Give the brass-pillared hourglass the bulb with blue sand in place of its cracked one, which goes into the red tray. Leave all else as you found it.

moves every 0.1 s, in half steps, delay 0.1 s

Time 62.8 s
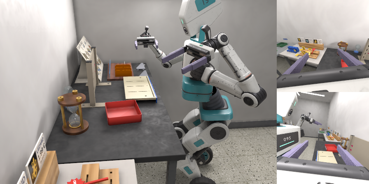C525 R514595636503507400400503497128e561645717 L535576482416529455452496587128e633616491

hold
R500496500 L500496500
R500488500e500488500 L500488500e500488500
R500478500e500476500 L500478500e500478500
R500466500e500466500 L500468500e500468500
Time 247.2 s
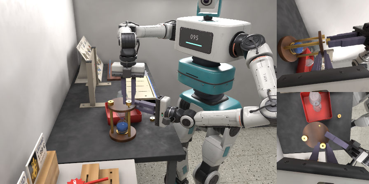C525 R490615472500600500599500489024e486553547 L492622485413500550500400500010e614596420

R498508502
R500510500
R500510500500498500500
R500512500
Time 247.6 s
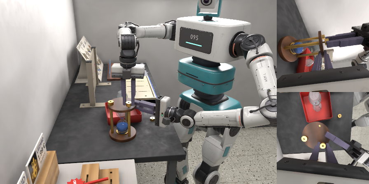C525 R490617472500600500599500489024e485554547 L492622485413500550500400500010e614596420

R500510500
hold
hold
R500504500500546500500
R500504500500594500500
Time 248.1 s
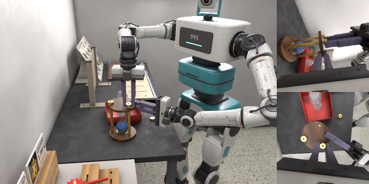C525 R490618472500600500599500490024e485555547 L492622485413500550500400500010e614596420

R500504500500610500500
R498504500500610500500
R498502502500612500500
R498502502500612500500
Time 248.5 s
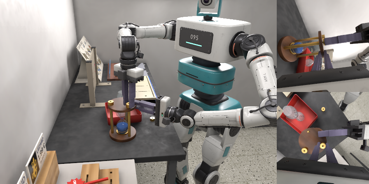C525 R490618472500600500566500424024e485555547 L492622485413500550500400500010e614596420

R498502502500610500500
R498502502500612500500
R498502502500612500500
R498502502500612500500
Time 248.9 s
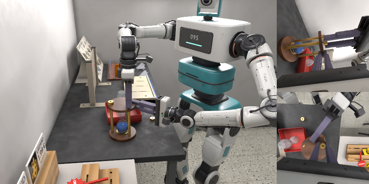C525 R490618472500600500488500401024e485554547 L492622485413500550500400500010e614596420

R498502502500612500500
R498502502500612500500
R498502502500610500500
R498502502500610500500
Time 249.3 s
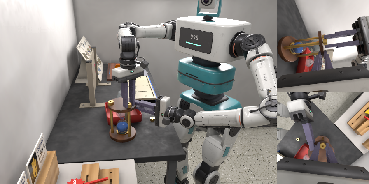C525 R490618472500600500418500442024e485554547 L492622485413500550500400500010e614596420

R500502504500612500500
R500502504502612500500
R500502504502612500500
R500502504500612500500
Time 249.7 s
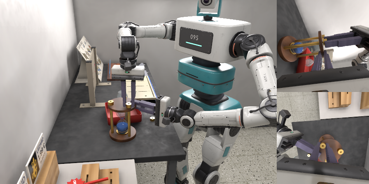C525 R490618472500600500402500522024e486554547 L492622485413500550500400500010e614596420

R500502504500610500500
R500502502502610498500
R500502502502612498500
R500502502500612500500
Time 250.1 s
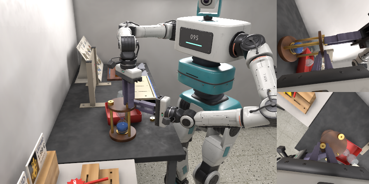C525 R490618472500600500450500587024e486553547 L492622485413500550500400500010e614596420

R500502502500610500500
R500502502500610500500
R500502502500610500500
R500502502500610500500e500490500
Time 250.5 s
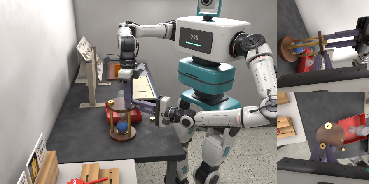C525 R490619472500600500532500595024e485553547 L492622485413500550500400500010e614596420

R500502502500608500500
R500502500500600500511
R500502500500564500500
hold
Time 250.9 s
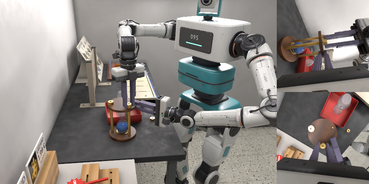C525 R490619472500600500590500543024e485551547 L492622485413500550500400500010e614596420

hold
R500502500500500500500
hold
hold
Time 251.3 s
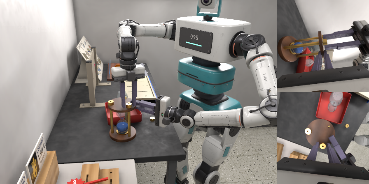C525 R490619472500600500594500534035e485551548 L492622485413500550500400500010e614596420

hold
R500500500500454500500
R500500500500408500500
R500500500500390500500
R500498500500390500500
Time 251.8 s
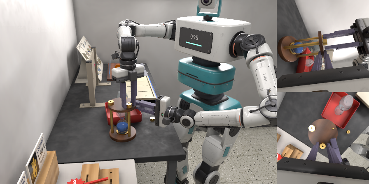C525 R490619472500600500577500563035e485552548 L492622485413500550500400500010e614595420

R500498500500390500500
R500500498500390500500
R500500498500390500500
R500500500500390500500
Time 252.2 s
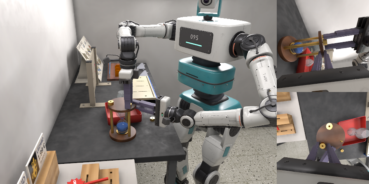C525 R490619472500600500505500600035e485552547 L492622485413500550500400500010e614595420

R500500500500390500500
R500500500500390500500
R500500500500390500500
R500500500500390500500
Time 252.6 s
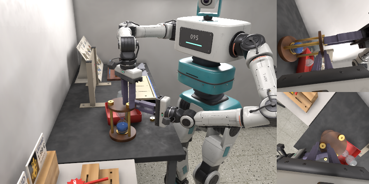C525 R490619472500600500429500571035e486553547 L492622485413500550500400500010e614595420

R502500500500390500500
R502500500500390500500
R500500500500392500500
R498500500500392500500
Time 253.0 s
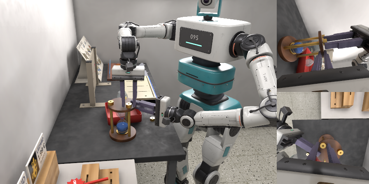C525 R490619472499600500400500495035e486554547 L492622485413500550500400500010e614595420

R498500500500390500500
R500500500500390500500
R500498498500390500500
R500498498500390498500
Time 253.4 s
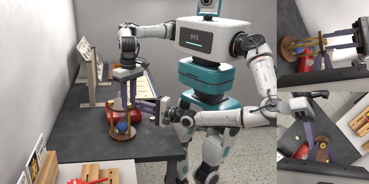C525 R490619472499600500436499423035e485554547 L492622485413500550500400500010e614595420

R500500500500390498500
R500500500500390500500
R500500500500390502500
R502500500500390500500
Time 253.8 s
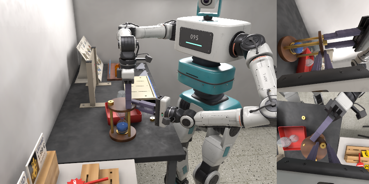C525 R489618472500600500514500401035e485555547 L492622485413500550500400500010e614595420

R502500500500390500500
R500500500500390500500
R500500500500390500500
R500500500500398500500
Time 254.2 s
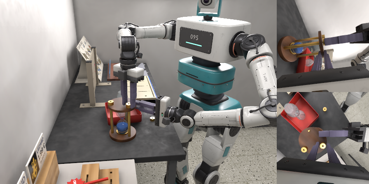C525 R490618472500600499583500444035e485555547 L492622485413500550500400500010e614595420

R500500500500438500500
R500500498500478500500
hold
R500500500500500500465
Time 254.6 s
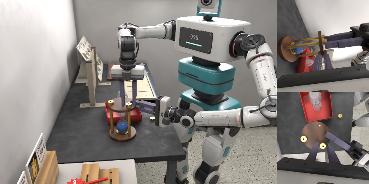C525 R490618472500600499599500490035e485555547 L492622485413500550500400500010e614595420

hold
hold
hold
hold
hold
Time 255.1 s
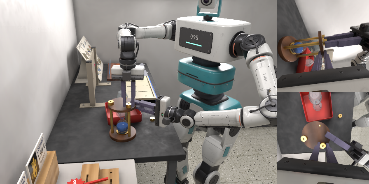C525 R490618472500600499599499490024e485555547 L492622485413500550500400500010e614595420

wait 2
R500500500500546500500
R500500500500594500500
R500500500500610500500
R500500500500610500500
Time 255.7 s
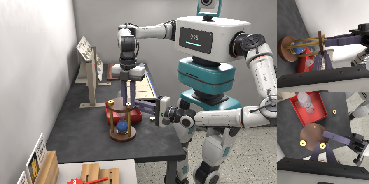C525 R490618472500600499590500457023e485555547 L492622485413500550500400500010e614595420

R500500500500608500500
R500500500502608500500
R500500500502610500500
R500500500500610500500
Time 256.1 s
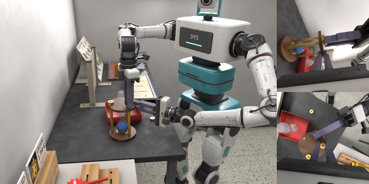C525 R490618472500600500529500404023e485555547 L492622485413500550500400500010e614595420

R500500500500610500500
R500500500500610500500
R500500500500610500500
R500500502500610500500
